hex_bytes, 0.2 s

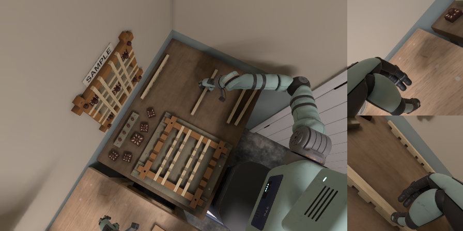R 170 1042 447, 0 100 0, -87 0 49, 19, tips 12 23 105, 18 55 105, 4 56 105. L -248 981 -172, 0 100 0, 88 0 -48, 25, tips 12 -20 104, 18 -58 105, 4 -58 105. Base. Camera 1091, 0 96 28, 100 0 0

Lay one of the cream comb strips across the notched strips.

8037FE829800800800C2E800800800800800800800800800800800800800800800B06800800800800800800800800800800800800
